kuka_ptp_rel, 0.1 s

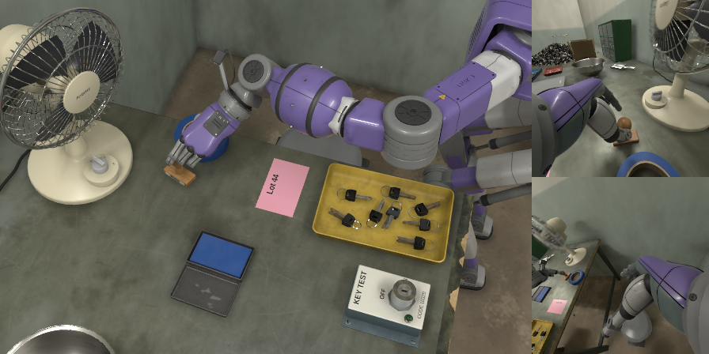R joints 110 44 -34 121 -94 89 -86, 479 -57 270, -16 75 -65, 96 -4 -28, 96, tips 15 -12 123, 21 106 124, 4 106 125, -13 107 122. L joints -49 116 79 85 39 -70 123, 669 490 86, 52 3 -85, -17 -97 -14, 27, tips 15 -18 124, 15 -75 126, 6 -44 74, -10 -40 66. Torso joints 251. Camera 282 1203 1123, 17 -56 -81, -95 -30 1

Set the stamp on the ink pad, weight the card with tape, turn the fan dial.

R: PTP_REL {A1 -0.14, A2 0.04, A3 -0.01, A4 0.02, A5 -0.05, A6 -0.08, A7 -0.05}
L: PTP_REL {A1 0.27, A2 0.43, A3 -1.66, A4 -0.48, A5 -0.04, A6 0.92, A7 1.07}
L: GRIP(20.1)
L: SET_thumb({thumb_x 0.0, thumb_y -1.1, thumb_z 0.0})
L: SET_index({index_x 0.1, index_y 1.3, index_z 0.0})
